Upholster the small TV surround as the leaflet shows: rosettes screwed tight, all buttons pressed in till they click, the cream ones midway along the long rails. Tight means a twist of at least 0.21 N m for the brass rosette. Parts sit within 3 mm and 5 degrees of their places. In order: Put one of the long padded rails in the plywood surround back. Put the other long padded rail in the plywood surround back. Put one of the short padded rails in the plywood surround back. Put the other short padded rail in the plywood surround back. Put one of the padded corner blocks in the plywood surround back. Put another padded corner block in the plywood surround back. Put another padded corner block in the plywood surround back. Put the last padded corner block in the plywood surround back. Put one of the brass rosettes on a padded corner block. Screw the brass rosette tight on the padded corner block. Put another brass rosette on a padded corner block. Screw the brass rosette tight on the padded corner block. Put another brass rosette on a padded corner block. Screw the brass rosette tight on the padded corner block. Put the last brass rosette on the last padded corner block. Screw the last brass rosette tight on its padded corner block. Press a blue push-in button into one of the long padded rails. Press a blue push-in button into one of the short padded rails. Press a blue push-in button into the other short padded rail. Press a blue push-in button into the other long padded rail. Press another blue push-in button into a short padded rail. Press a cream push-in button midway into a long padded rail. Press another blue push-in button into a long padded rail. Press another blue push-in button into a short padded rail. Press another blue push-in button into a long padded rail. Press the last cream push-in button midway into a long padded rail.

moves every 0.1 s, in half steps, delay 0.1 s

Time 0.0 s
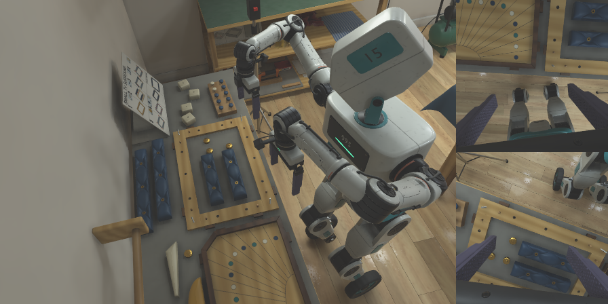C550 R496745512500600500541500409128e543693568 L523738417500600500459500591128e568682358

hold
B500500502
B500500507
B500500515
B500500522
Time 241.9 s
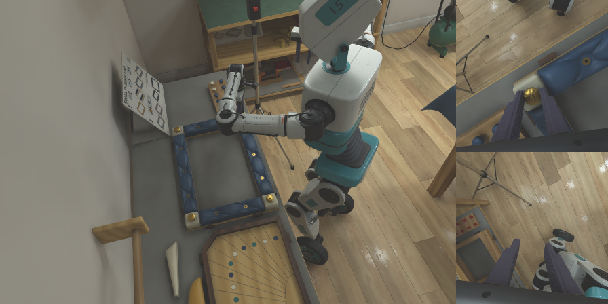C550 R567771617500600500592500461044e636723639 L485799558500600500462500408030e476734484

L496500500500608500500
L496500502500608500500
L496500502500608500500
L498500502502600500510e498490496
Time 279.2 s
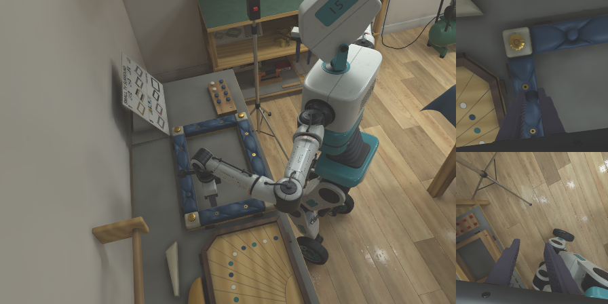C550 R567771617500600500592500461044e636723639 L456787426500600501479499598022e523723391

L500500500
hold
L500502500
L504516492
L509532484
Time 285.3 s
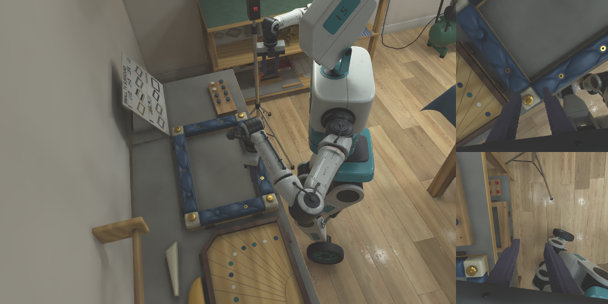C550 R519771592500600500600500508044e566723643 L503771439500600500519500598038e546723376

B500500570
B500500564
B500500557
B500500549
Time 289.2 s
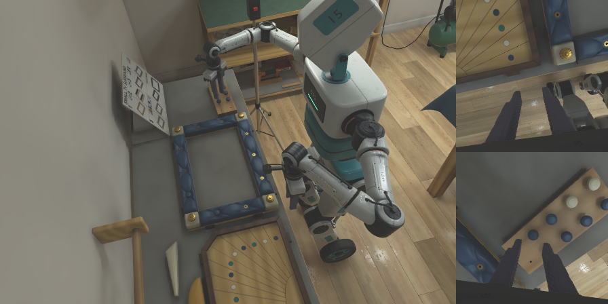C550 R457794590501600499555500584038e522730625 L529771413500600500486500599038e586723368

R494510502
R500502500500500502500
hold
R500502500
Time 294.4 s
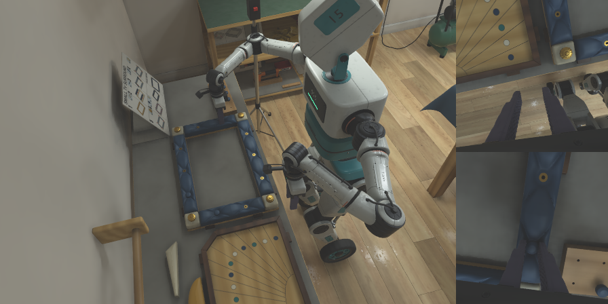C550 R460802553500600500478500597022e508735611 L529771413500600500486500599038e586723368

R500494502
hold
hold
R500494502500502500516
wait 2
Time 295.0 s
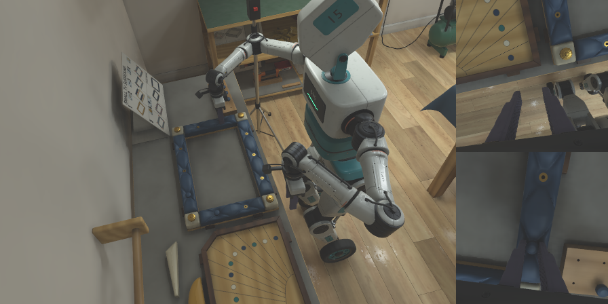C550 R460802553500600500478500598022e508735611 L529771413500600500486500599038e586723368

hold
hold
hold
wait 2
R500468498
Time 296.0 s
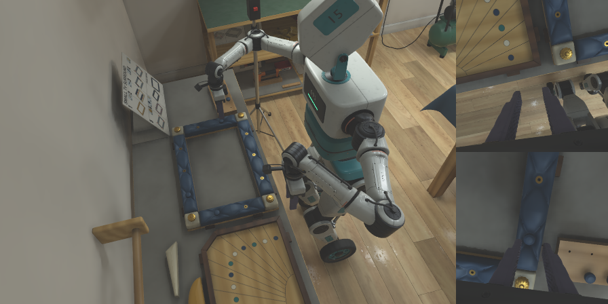C550 R461792557500600500476500597038e510730614 L529771413500600500486500599038e586724368

R525492615500480498500
R525506615502480498500
R522518610502480500500
R516532580500486500500
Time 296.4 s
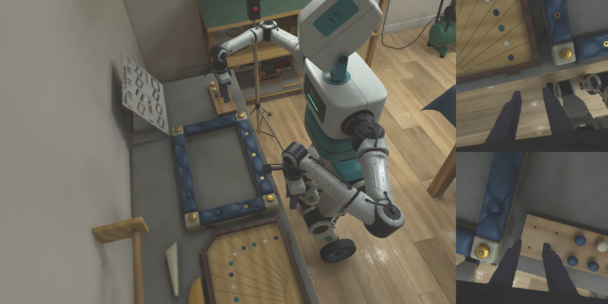C550 R467791585500600500460500591038e530728630 L529771413500600500486500599038e586724368

R509540544500492500500
R502528516502496500500
R500508504
R500500500
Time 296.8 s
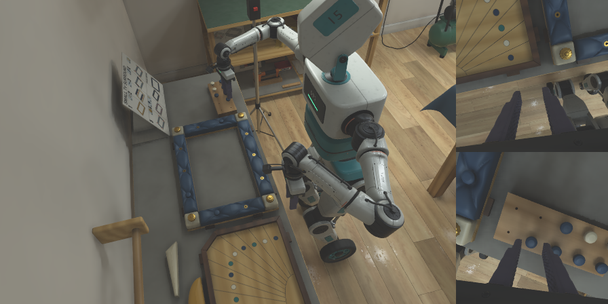C550 R469797594500600500454500589038e534729632 L529771413500600500486500599038e586724368

hold
R500502498
R500512496
R500524496
R500526498
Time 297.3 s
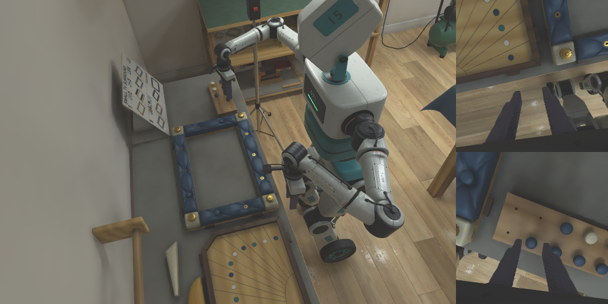C550 R469799593500600500454500589038e533729632 L529771413500600500486500599038e586724368

R500520500
R500510500
hold
hold
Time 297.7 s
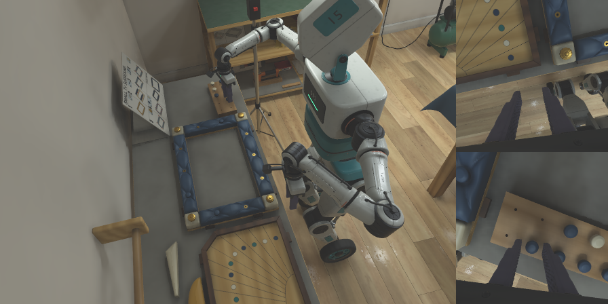C550 R469802593500600500454500589038e533730632 L529771413500600500486500599038e586724368

R500500500500500500462
hold
hold
hold
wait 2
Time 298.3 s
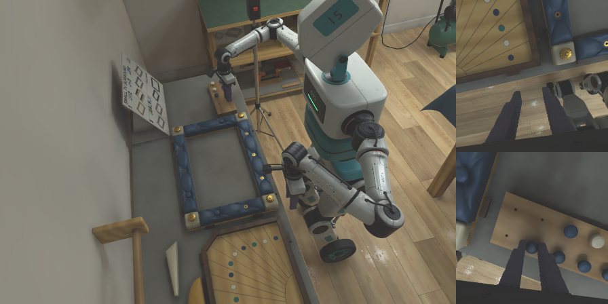C550 R469802593500600500454500589022e533730632 L529771413500600500486500599038e586724368

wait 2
R500466500
R500432498500498500500
R506418484500488498500
R513424464500478498500e486482494
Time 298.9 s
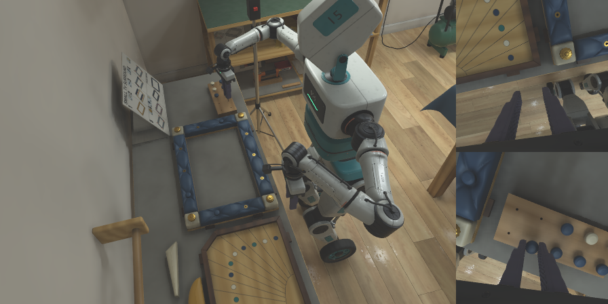C550 R469793593499600500453500588022e533728632 L529771413500600500486500599038e586724368

R523450441500464500500
R530478421500450500500
R536492401500438498500
R539496385500430498500
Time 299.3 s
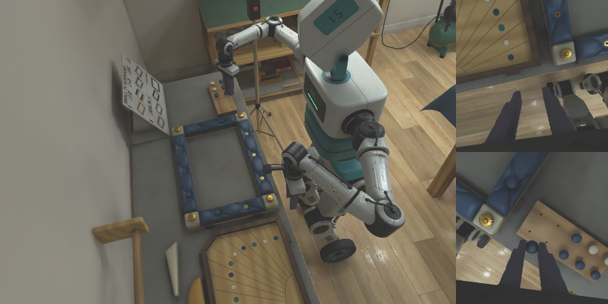C550 R474783578499600500428499569022e527727628 L529771413500600500486500599038e586723368

R545504379500426500500
R545510379500426500500e439504451
R543514381498426498500e435506439
R541516385498430498500e436506433
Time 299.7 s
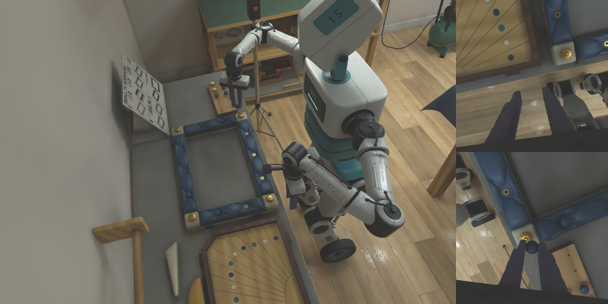C550 R484784551499600501402499519022e513728617 L529771413500600500486500599038e586723368

R536516405498442498500
R524510431498458500500
R513506464498478500500
hold
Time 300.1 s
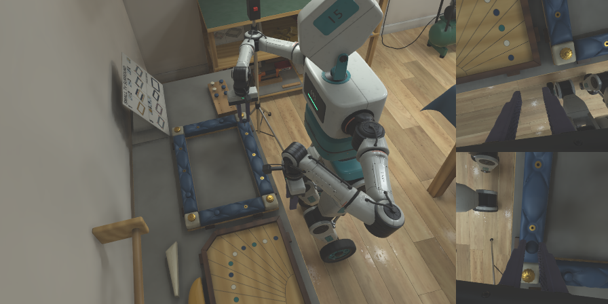C550 R491787533500600500402500480022e504729606 L529771413500600500486500599038e586723368

hold
R500500502500500500500
R500504500
R500518492
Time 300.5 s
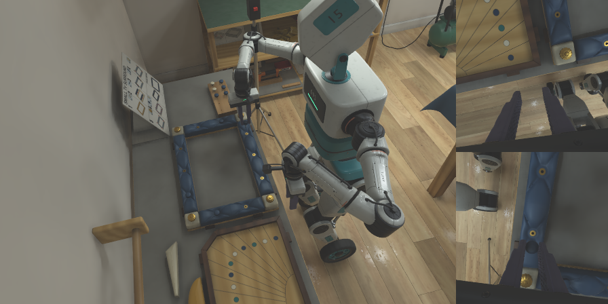C550 R491787533500600500402500479022e504729606 L529771413500600500486500599038e586723368

R502532486
R502532490
R500528496
R500530498
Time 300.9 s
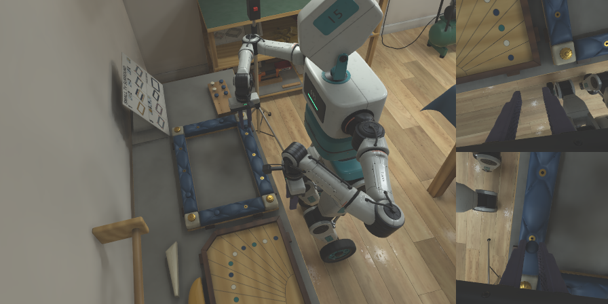C550 R491793530500600500402500479022e503732604 L529771413500600500486500599038e586723368

R500532500
R500534500
R500534500
R500528500
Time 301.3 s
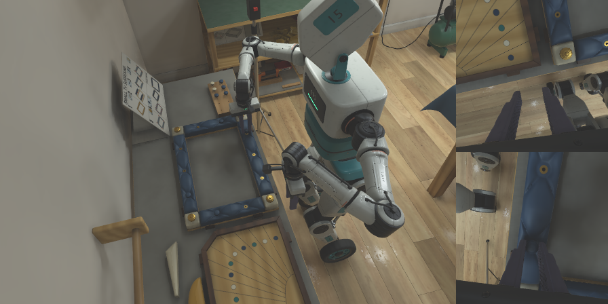C550 R491800530500600500402500479022e504735604 L529771413500600500486500599038e586723368

R500522500
hold
R500516502
hold
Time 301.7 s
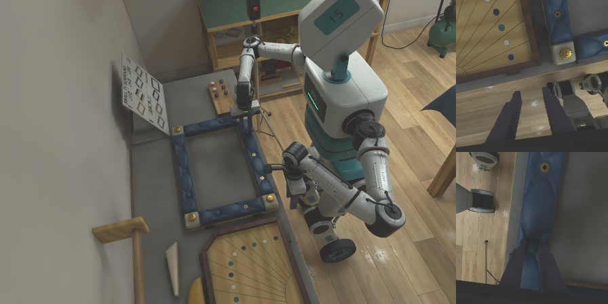C550 R491802530499600500402499478022e504736604 L530771413500600500486500599038e586723368

hold
R500506502
R500498502
R500496502
hold
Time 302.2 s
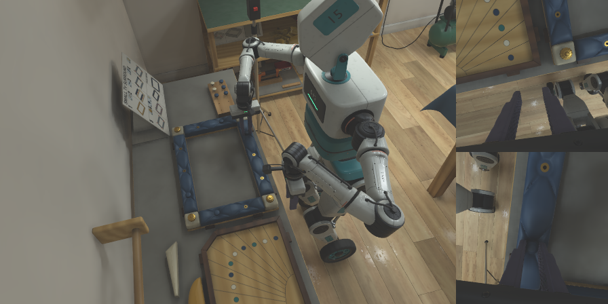C550 R491802530500600500402500478022e504736605 L529771413500600500486500599038e586723368

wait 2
R500496502500502498516
hold
R500496502502500500500
hold
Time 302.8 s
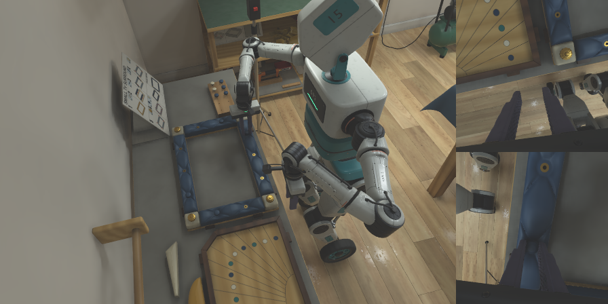C550 R491802531500600500402500479037e504736605 L529771413500600500486500599038e586723368

hold
hold
R498466500
R496434506500506500500
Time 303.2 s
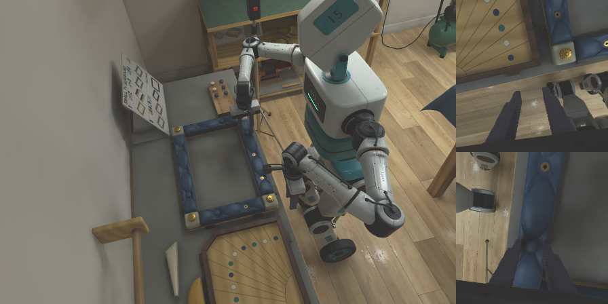C550 R491801531500600501402500478038e504735604 L529771413500600500486500599038e586723368

R481442538500526500500
R460464577500546498500
R446478601500560498500
R442484609500568500500
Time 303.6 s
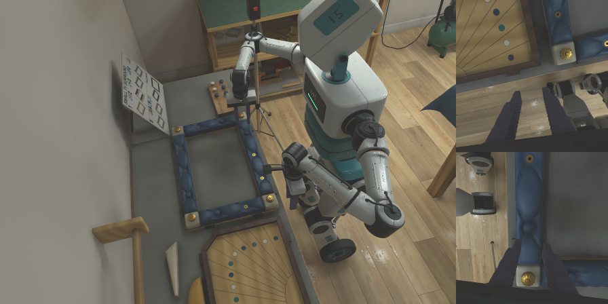C550 R485790542500600500400500503038e511730614 L529771413500600500486500599038e586723368

R441490613500572500500e553482555
R439494615500572500500
R439498613502570502500
R441504613502570500500
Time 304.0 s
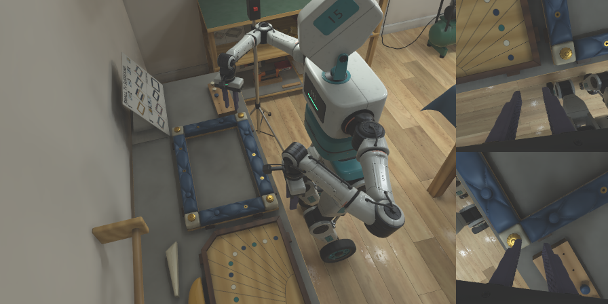C550 R472788567501600499416501555038e521728624 L529771413500600500486500599038e586723368

R441510613502570500500
R440514611502570502500
R446516599502562502500
R456518583502550502500
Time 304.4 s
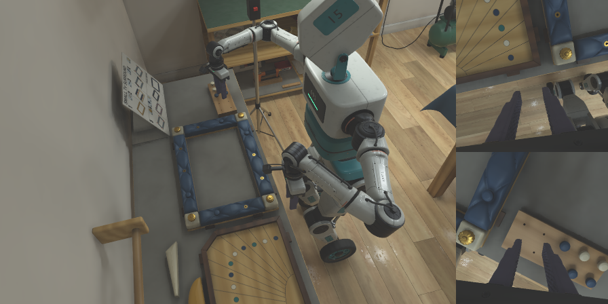C550 R459790592501600499456501590038e525728627 L529771413500600500486500599038e586723368

R467530557502534502500
R479540532502520502500
R492530514502510500500
hold
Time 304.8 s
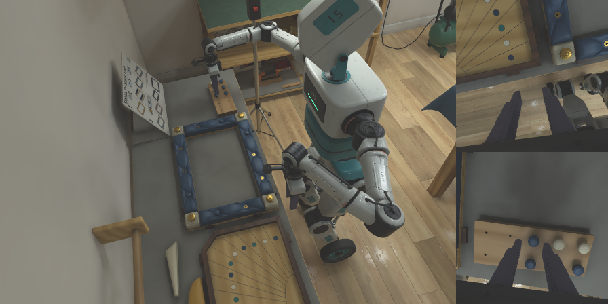C550 R453796602501600500477501597038e524730626 L529771413500600500486500599038e586723368

hold
hold
R498512498
R498524496500500502500
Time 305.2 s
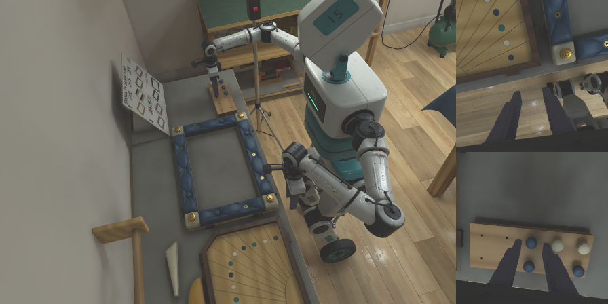C550 R453797603501600500479500598038e524730626 L529771413500600500486500599038e586723368

R500526498
R500520500
R500512500
hold
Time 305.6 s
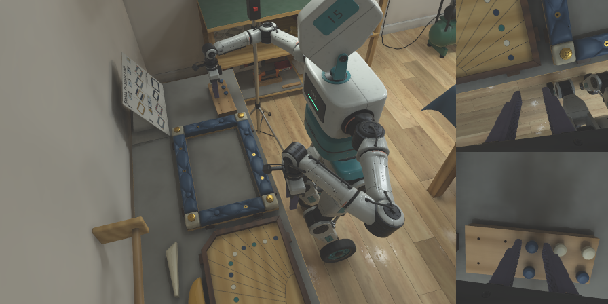C550 R453802603500600500479500598038e524731626 L529771413500600500486500599038e586723368

hold
R500500500500500500462
hold
hold
hold
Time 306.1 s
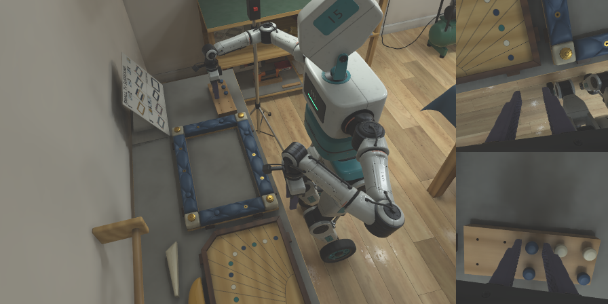C550 R453802603500600500479500598023e524731626 L529771413500600500486500599038e586723368

hold
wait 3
R500470500
R500440498
R496424486
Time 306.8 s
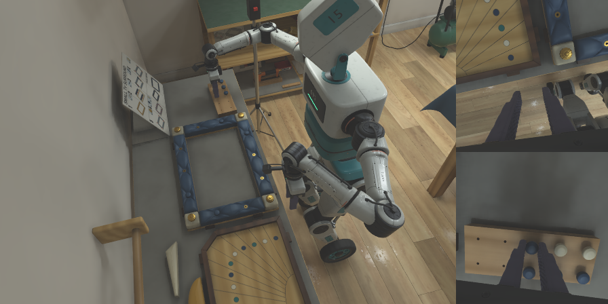C550 R453800603500600500479500598022e524731626 L529771413500600500486500599038e586723368

R489424472
R477444441e461482471
R466470413
R462488399
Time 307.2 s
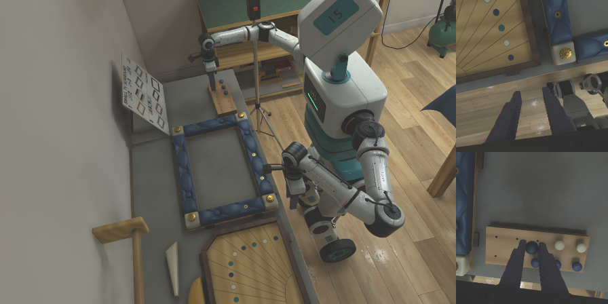C550 R449784593500600500479500598022e516727620 L529771413500600500486500599038e586723368

R460500395
R460506395
R460510395
R460512399
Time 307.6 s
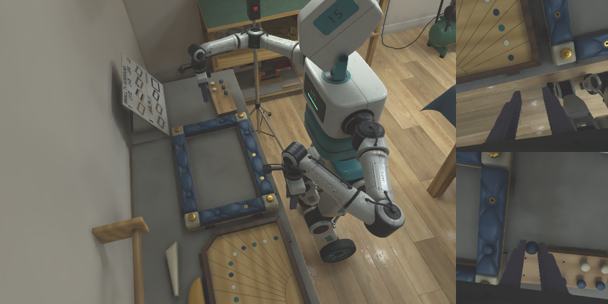C550 R440784570500600500479500598022e503727604 L529771413500600500486500599038e586723368

R464514405
R470512423
R479510444
R487506470
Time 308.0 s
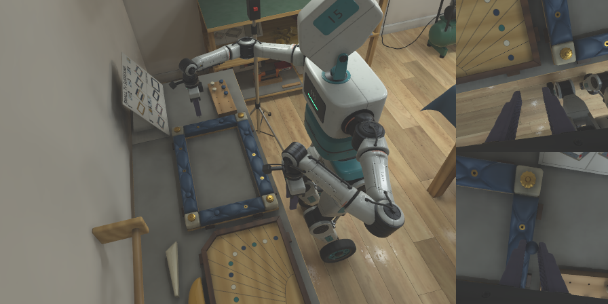C550 R433787551500600501479500598022e496728589 L529771413500600500486500599038e586723368

hold
hold
hold
hold
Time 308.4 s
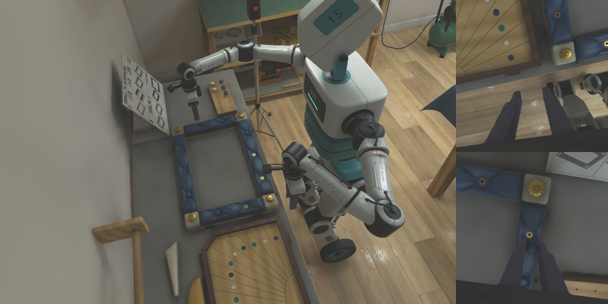C550 R432787549500600500479500598022e495728588 L529771413500600500486500599038e586723368

hold
R496516492
R492532486
R494536490
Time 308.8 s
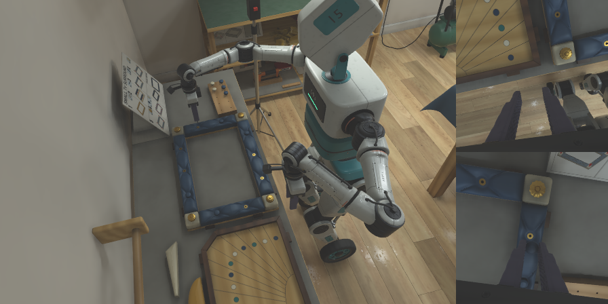C550 R431791547500600500479500598022e495729586 L529771413500600500486500599038e586723368

R498530496
R500528500498500500500
R500532500
R500534500
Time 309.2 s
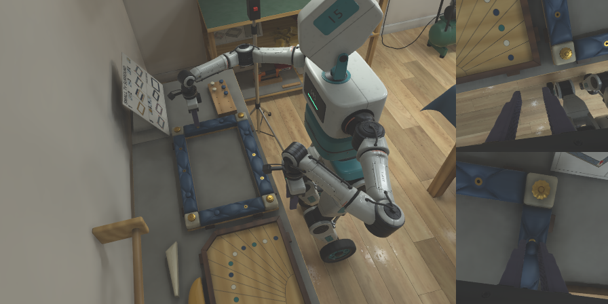C550 R431797547500600500479500598022e495732586 L529771413500600500486500599038e586723368

R500534500
R500528500
R500522500
hold
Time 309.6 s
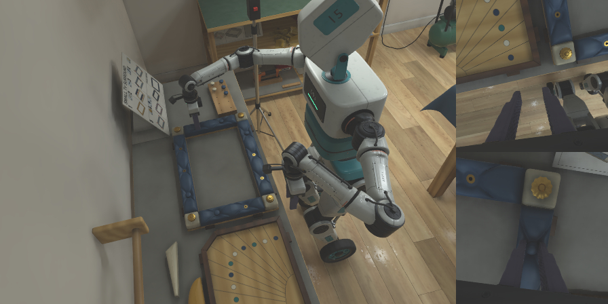C550 R431802547500600500479500598022e495735586 L530771413500600500486500599038e586723368

hold
R502516500
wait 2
R502506500
R502498500
R502496500
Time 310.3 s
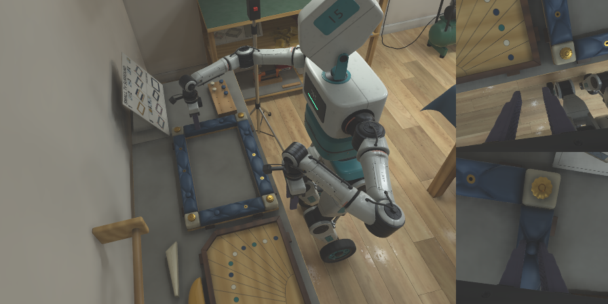C550 R431802547500600500479500598022e495734586 L529771413500600500486500599038e586723368

hold
hold
R502494500500498500516
hold
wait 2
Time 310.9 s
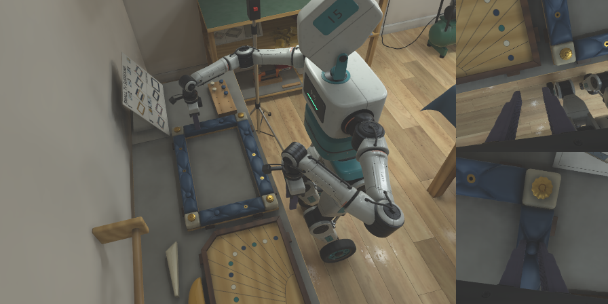C550 R431802547500600500478500598037e495734586 L529771413500600500486500599038e586723368

hold
hold
hold
hold
R498468500
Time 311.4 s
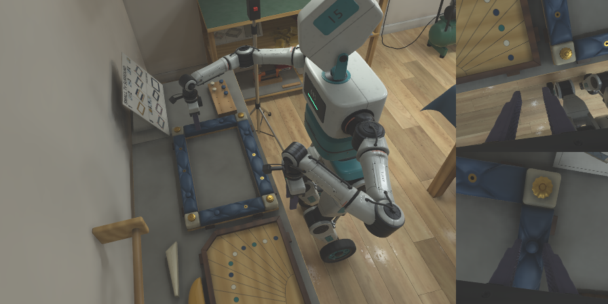C550 R431802547500600500478500598038e495734586 L529771413500600500486500599038e586723368

R500438508
R513440546
R526462589
R531478613
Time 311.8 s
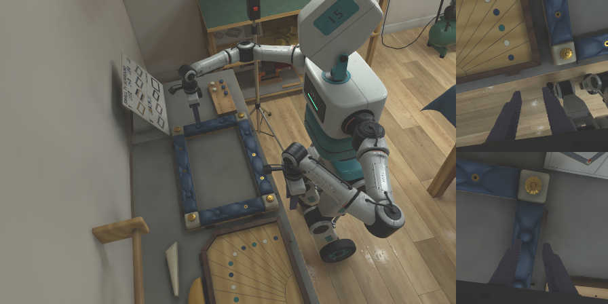C550 R434790557499600500478500598038e498730595 L529771413500600500486500599038e586723368

R533484619
R533492621
R533498621
R535504621
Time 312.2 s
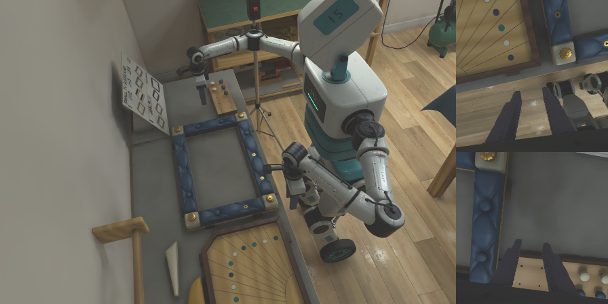C550 R441788583499600500478500598038e510729613 L529771413500600500486500599038e586723368

R535508619
R533514617
R529520611
R522532582
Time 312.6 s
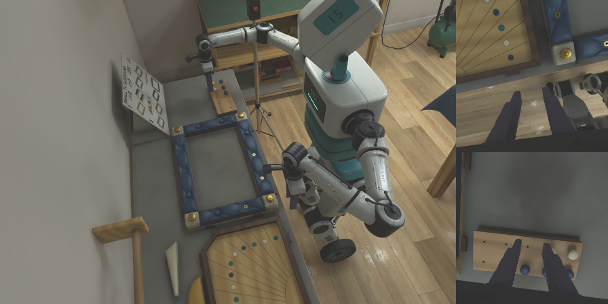C550 R448791609500600499478501598038e522729625 L529771413500600500486500599038e586723368

R513540546
R504530520
hold
hold
